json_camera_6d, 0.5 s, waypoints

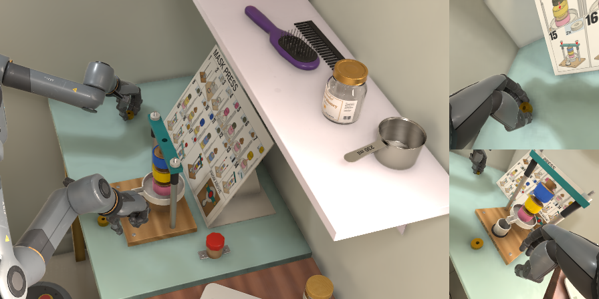R -232 179 1643, -8 73 68, 72 -43 54, 29, tips 16 24 123, 26 70 125, 6 69 124, -13 40 67. L -285 -108 2054, -7 73 68, -51 56 -65, 18, tips 17 -30 123, 25 -65 124, 6 -65 124, -13 -40 64. Base. Camera 1350, 8 -73 -68
{"right": {"position": [-0.232, 0.179, 1.643], "rotation": [-0.691, -0.533, 0.489, 0.719, -0.433, 0.544], "gripper": 0.029, "thumb": [0.016, 0.024, 0.123], "index": [0.026, 0.070, 0.125], "middle": [0.006, 0.069, 0.124], "ring": [-0.013, 0.040, 0.067]}, "left": {"position": [-0.285, -0.108, 2.054], "rotation": [0.855, 0.399, -0.332, -0.513, 0.559, -0.651], "gripper": 0.018, "thumb": [0.017, -0.030, 0.123], "index": [0.025, -0.065, 0.124], "middle": [0.006, -0.065, 0.124], "ring": [-0.013, -0.040, 0.064]}, "base": [0.000, 0.000, 0.000]}

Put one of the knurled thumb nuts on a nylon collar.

{"right": {"position": [-0.232, 0.179, 1.643], "rotation": [-0.697, -0.529, 0.484, 0.713, -0.436, 0.549], "gripper": 0.029, "thumb": [0.017, 0.025, 0.123], "index": [0.026, 0.070, 0.125], "middle": [0.006, 0.070, 0.124], "ring": [-0.013, 0.041, 0.066]}, "left": {"position": [-0.282, -0.130, 2.032], "rotation": [0.853, 0.402, -0.332, -0.516, 0.555, -0.653], "gripper": 0.004, "thumb": [0.019, -0.051, 0.116], "index": [0.024, -0.053, 0.121], "middle": [0.006, -0.054, 0.120], "ring": [-0.013, -0.041, 0.058]}, "base": [0.000, 0.000, 0.000]}
